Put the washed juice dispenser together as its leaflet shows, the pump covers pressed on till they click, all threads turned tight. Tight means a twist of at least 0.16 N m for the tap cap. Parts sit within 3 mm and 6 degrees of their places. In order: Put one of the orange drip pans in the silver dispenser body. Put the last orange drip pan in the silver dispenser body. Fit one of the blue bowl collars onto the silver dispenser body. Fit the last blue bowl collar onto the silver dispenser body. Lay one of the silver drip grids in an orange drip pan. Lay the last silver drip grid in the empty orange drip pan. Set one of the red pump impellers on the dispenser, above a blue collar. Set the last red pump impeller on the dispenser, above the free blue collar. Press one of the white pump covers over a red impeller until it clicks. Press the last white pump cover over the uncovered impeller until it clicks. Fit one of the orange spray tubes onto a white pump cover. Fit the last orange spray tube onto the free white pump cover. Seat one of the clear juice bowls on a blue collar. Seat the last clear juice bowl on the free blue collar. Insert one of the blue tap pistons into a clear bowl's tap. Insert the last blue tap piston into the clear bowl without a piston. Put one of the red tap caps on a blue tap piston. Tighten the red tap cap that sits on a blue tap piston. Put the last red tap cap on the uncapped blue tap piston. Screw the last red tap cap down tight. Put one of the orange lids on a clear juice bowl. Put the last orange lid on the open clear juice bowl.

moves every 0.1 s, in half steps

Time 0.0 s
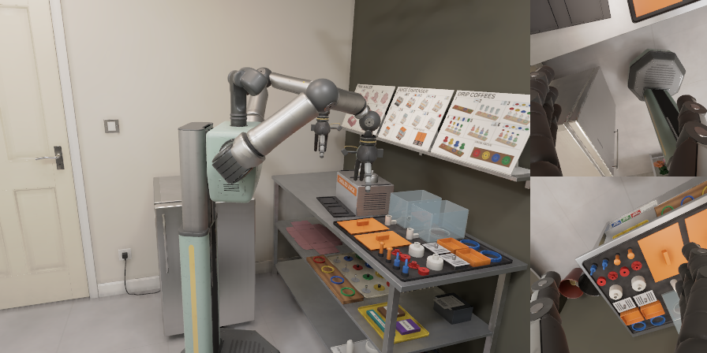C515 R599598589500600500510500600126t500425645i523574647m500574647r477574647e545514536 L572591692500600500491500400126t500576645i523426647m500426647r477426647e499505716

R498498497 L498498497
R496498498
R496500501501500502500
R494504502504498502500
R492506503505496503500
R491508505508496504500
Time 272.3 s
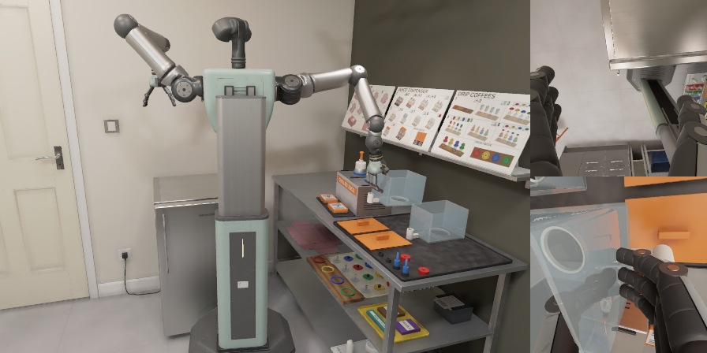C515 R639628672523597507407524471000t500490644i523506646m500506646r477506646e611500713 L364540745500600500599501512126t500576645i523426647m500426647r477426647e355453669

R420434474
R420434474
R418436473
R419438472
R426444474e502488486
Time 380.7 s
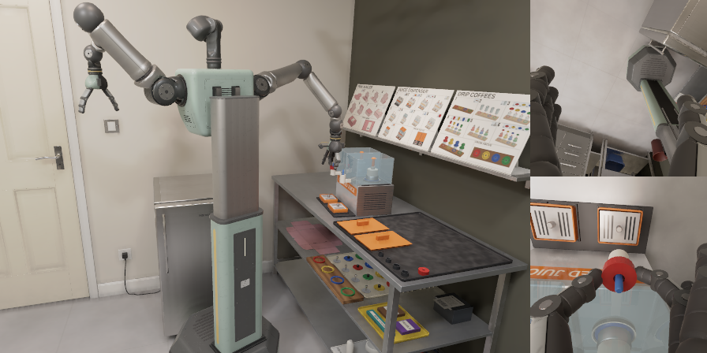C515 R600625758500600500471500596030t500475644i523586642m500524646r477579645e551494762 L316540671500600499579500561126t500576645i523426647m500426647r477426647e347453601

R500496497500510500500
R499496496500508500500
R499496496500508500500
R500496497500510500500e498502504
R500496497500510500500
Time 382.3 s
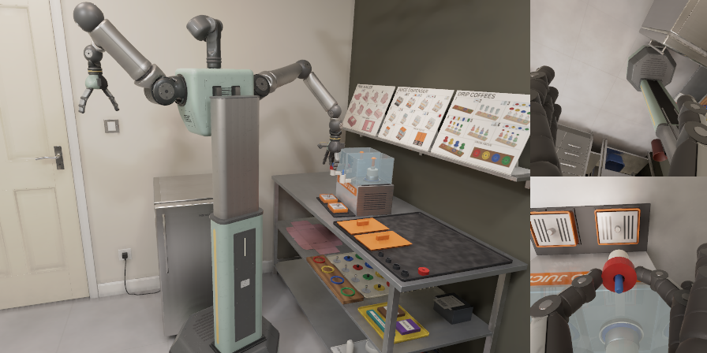C515 R600625758500600501479499598030t500475644i523586642m500524646r477579645e551494762 L316540671500600499579500561126t500576645i523426647m500426647r477426647e347453601

hold
R498498497
hold
R498496497
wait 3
Rt500511497m500482494
Rt500501500m500499500
Rt500499500m500501500
hold
Rt500499500
Rt500499500m500500499
Rt500495500i500501499m500504500r500502499
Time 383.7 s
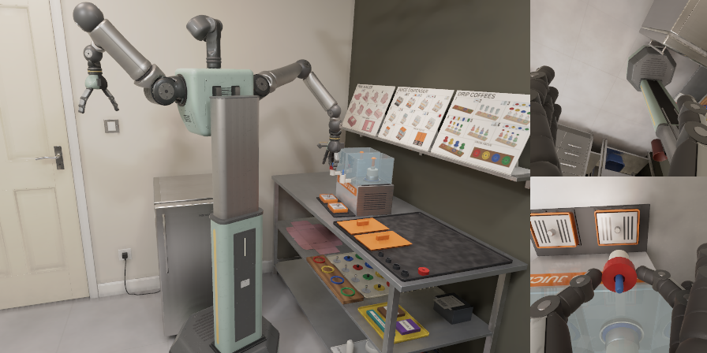C515 R599625758500600500480500598036t500473645i523586642m500526646r477579645e551493762 L316540671500600499579500561126t500576645i523426647m500426647r477426647e347453601

Rt500491500i500509494m500508500r500512493
Rr500514492
Rt500495500i500510493m500504500r500514492
Ri500506495r500512491
Ri500505496r500508493
Ri500504497r500504497
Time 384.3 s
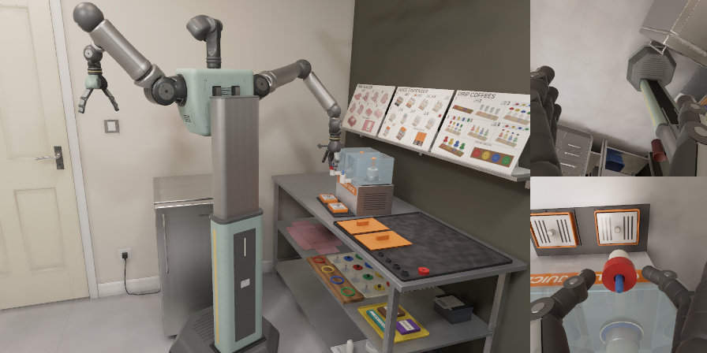C515 R599625758500600501480499598050t500466645i523596635m500533646r477596635e551493762 L316540671500600499579500561126t500576645i523426647m500426647r477426647e347453601

hold
Ri500504497
Ri500504496r500504497
Ri500504496r500504496
R500492497r500504496
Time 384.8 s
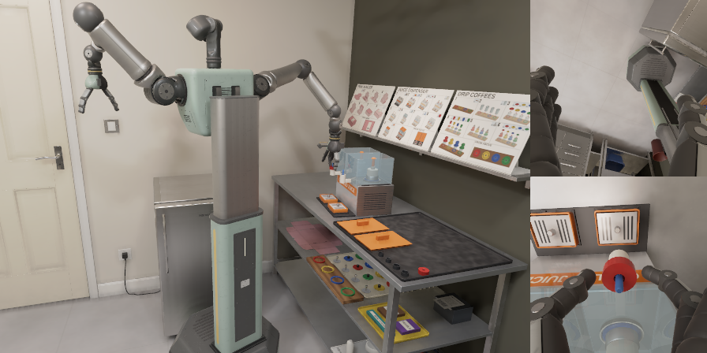C515 R599625758500600501480499598050t500466645i523601631m500533646r477599632e551493762 L316540671500600499579500561126t500576645i523426647m500426647r477426647e347453601

R500480497
R500468497
R500460497
R499454496
R499452496
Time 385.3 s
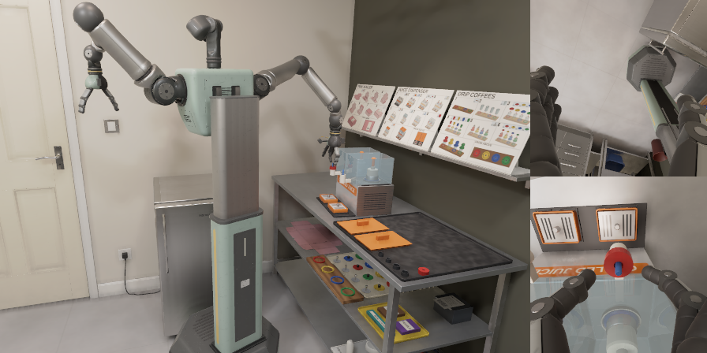C515 R599616758500600501480500598050t500466645i523603629m500533646r477602629e548488763 L316540671500600499579500561126t500576645i523426647m500426647r477426647e347453601

R500442497
R499424498
R500416497e467454500
R500420497e469460499
R500434497e475466497
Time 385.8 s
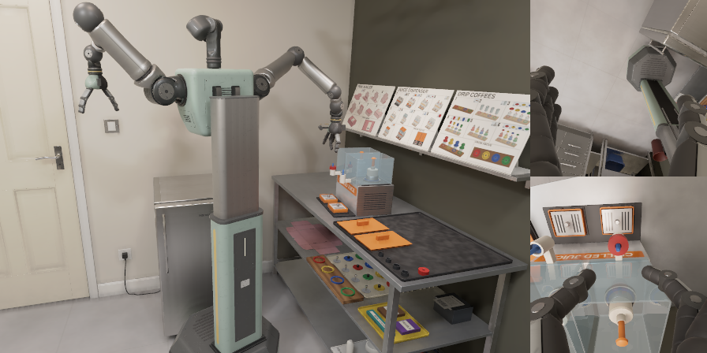C515 R599597758500600501480500598050t500466645i523603629m500533646r477602629e540476762 L316540671500600499579500561126t500576645i523426647m500426647r477426647e347453601

R500452497
R501474494
R500490497
hold
hold
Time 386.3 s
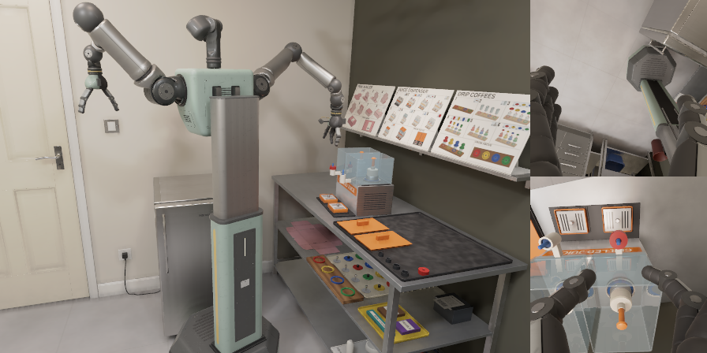C515 R599590758500600501480499598050t500466645i523603629m500533646r477602629e538472762 L316540671500600500579500561126t500576645i523426647m500426647r477426647e347453601

hold
hold
hold
hold
hold
B498499497
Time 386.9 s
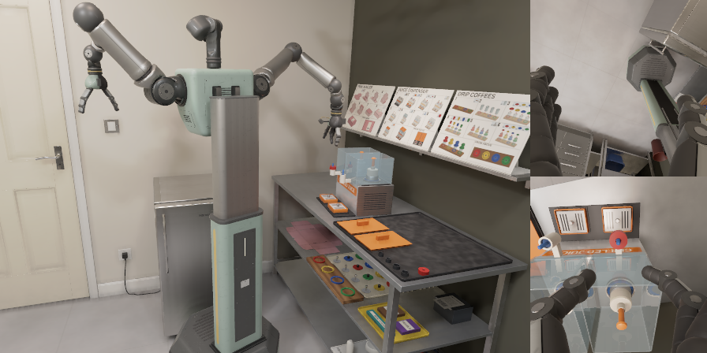C515 R599590758500600500480500598050t500466645i523603629m500533646r477602629e538472762 L316540671500600500579500561126t500576645i523426647m500426647r477426647e347453601

B493498489
B485496477
B477494465
R508502491 B470492453
B464490444
